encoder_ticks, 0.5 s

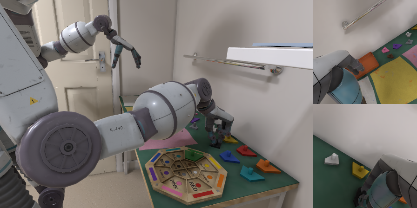R joints 32 17 -34 88 2 -65 39, 735 -96 770, 7 0 -100, 100 -5 7, 0, tips 22 42 153, 24 70 155, 9 55 79. L joints -10 45 23 137 44 -83 19, 435 416 1015, 0 0 -100, -100 0 0, 119, tips 21 14 152, 30 -130 154, 6 -130 154. Torso joints 558. Base. Camera 302 -633 1128, 28 91 -31, 96 -29 3
2416,2243,1656,3046,2070,1313,2496,0,22,42,153,24,70,155,9,55,79,1940,2556,2309,3611,2545,1101,2268,119,21,14,152,30,-130,154,6,-130,154,558,0,0,2048

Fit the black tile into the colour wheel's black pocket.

2421,2253,1663,3087,2091,1277,2480,0,22,52,150,26,59,151,9,55,79,1939,2556,2309,3611,2545,1101,2268,119,21,13,152,30,-130,154,6,-130,154,558,0,0,2048
